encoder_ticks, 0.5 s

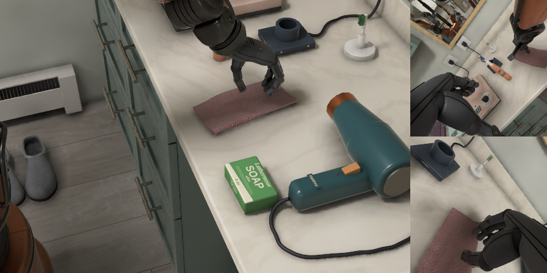R joints -20 62 -27 82 -49 8 63, 643 -129 864, -1 0 -100, 99 -16 -1, 29, tips 12 19 104, 18 60 105, 3 60 106, -11 61 102. L joints -26 8 2 123 -61 37 68, 425 64 1111, 0 0 -100, -100 0 0, 81, tips 13 10 103, 18 -89 104, 3 -89 105, -11 -90 102. Torso joints 123. Camera 283 -931 1587, 23 68 -70, 94 -33 -1
1825,2754,1745,2984,1486,2140,2768,29,12,19,104,18,60,105,3,60,106,-11,61,102,1748,2141,2072,3451,1355,2474,2826,81,13,10,103,18,-89,104,3,-89,105,-11,-90,102,123

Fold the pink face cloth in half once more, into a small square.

2055,2775,2073,2831,1438,2236,2432,29,13,19,104,18,60,106,3,60,106,-11,61,102,1748,2141,2072,3451,1355,2474,2825,81,13,10,103,18,-89,104,3,-89,105,-11,-90,102,123
